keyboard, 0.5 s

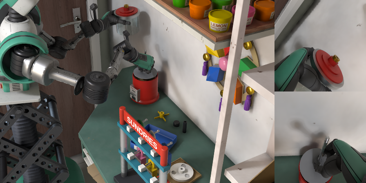R 37 988 1604, 0 91 42, 100 -1 3, 9, tips 15 30 124, 15 63 126, 6 45 63, -10 43 56, -22 42 50. L -55 791 1760, 98 11 19, 19 0 -98, 96, tips 14 14 122, 20 -111 120, 3 -110 125, -13 -109 121, -29 -103 103. Base. Camera 1147, 0 57 82, 100 0 0

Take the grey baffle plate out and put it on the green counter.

R> r102 x9 L> x1
